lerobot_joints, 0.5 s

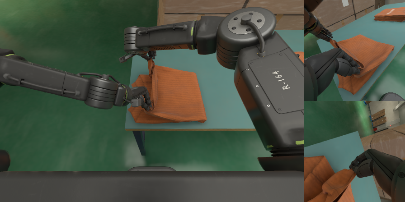R joints 97 1 -112 73 59 -75 64, 615 13 120, 6 -41 -91, 99 16 -1, 0, tips 12 46 98, 19 45 105, 2 50 106, -11 41 103, -23 43 92. L joints 99 43 -115 140 42 -50 105, 363 16 122, -20 -37 -91, -94 33 7, 0, tips 13 -32 106, 18 -44 106, 5 -43 106, -11 -39 102, -24 -40 92. Torso joints 690. Base. Head 0 58. Camera 123 1 546, 53 0 -85, 0 -100 0
{"right_j1.pos": 97.0, "right_j2.pos": 1.4, "right_j3.pos": -112.5, "right_j4.pos": 73.0, "right_j5.pos": 58.7, "right_j6.pos": -74.5, "right_j7.pos": 64.3, "right_grip.pos": 0, "right_thumb_x.pos": 11.6, "right_thumb_y.pos": 46.4, "right_thumb_z.pos": 98.2, "right_index_x.pos": 19.5, "right_index_y.pos": 45.2, "right_index_z.pos": 105.0, "right_middle_x.pos": 2.3, "right_middle_y.pos": 49.5, "right_middle_z.pos": 106.1, "right_ring_x.pos": -10.8, "right_ring_y.pos": 41.0, "right_ring_z.pos": 102.6, "right_little_x.pos": -22.6, "right_little_y.pos": 42.7, "right_little_z.pos": 92.0, "left_j1.pos": 98.5, "left_j2.pos": 43.4, "left_j3.pos": -114.8, "left_j4.pos": 139.8, "left_j5.pos": 41.6, "left_j6.pos": -49.6, "left_j7.pos": 105.3, "left_grip.pos": 0, "left_thumb_x.pos": 12.8, "left_thumb_y.pos": -32.4, "left_thumb_z.pos": 105.8, "left_index_x.pos": 18.4, "left_index_y.pos": -43.7, "left_index_z.pos": 106.0, "left_middle_x.pos": 4.7, "left_middle_y.pos": -42.5, "left_middle_z.pos": 105.7, "left_ring_x.pos": -10.8, "left_ring_y.pos": -38.5, "left_ring_z.pos": 102.3, "left_little_x.pos": -23.5, "left_little_y.pos": -39.9, "left_little_z.pos": 92.1, "t1.pos": 690.2, "forward.pos": 0.0, "left.pos": 0.0, "turn_left.pos": 0.0, "pan.pos": 0.0, "tilt.pos": 58.1}

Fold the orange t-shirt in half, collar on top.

{"right_j1.pos": 86.9, "right_j2.pos": -6.9, "right_j3.pos": -111.0, "right_j4.pos": 61.2, "right_j5.pos": 49.2, "right_j6.pos": -79.2, "right_j7.pos": 60.3, "right_grip.pos": 0, "right_thumb_x.pos": 16.8, "right_thumb_y.pos": 64.8, "right_thumb_z.pos": 85.5, "right_index_x.pos": 15.8, "right_index_y.pos": 26.7, "right_index_z.pos": 94.9, "right_middle_x.pos": 4.4, "right_middle_y.pos": 36.6, "right_middle_z.pos": 99.9, "right_ring_x.pos": -10.8, "right_ring_y.pos": 41.5, "right_ring_z.pos": 102.6, "right_little_x.pos": -22.7, "right_little_y.pos": 42.6, "right_little_z.pos": 92.0, "left_j1.pos": 85.1, "left_j2.pos": 51.8, "left_j3.pos": -116.7, "left_j4.pos": 138.5, "left_j5.pos": 20.4, "left_j6.pos": -42.2, "left_j7.pos": 111.7, "left_grip.pos": 0, "left_thumb_x.pos": 18.4, "left_thumb_y.pos": -74.1, "left_thumb_z.pos": 81.1, "left_index_x.pos": 15.1, "left_index_y.pos": -20.3, "left_index_z.pos": 94.1, "left_middle_x.pos": 4.2, "left_middle_y.pos": -31.7, "left_middle_z.pos": 99.3, "left_ring_x.pos": -10.8, "left_ring_y.pos": -39.1, "left_ring_z.pos": 102.2, "left_little_x.pos": -23.4, "left_little_y.pos": -39.8, "left_little_z.pos": 92.1, "t1.pos": 690.6, "forward.pos": 0.0, "left.pos": 0.0, "turn_left.pos": 0.0, "pan.pos": 0.0, "tilt.pos": 58.0}
